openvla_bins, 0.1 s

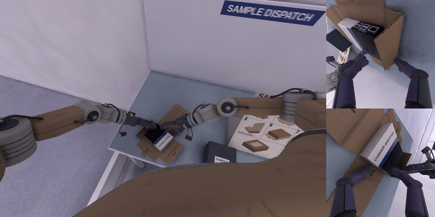R 21 110 651, -70 38 61, -72 -38 -58, 48, tips 0 -32 145, 0 33 147. L -65 82 657, 78 26 57, -52 -22 82, 62, tips 0 41 146, 0 -37 147. Base. Head -18 57. Camera 643, 0 -54 -84

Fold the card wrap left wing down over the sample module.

128 128 128 128 128 128 130 128 128 128 128 128 128 128 128 128 128 128 128 92 128 128 128 128 128 128 128 128 128 128 128
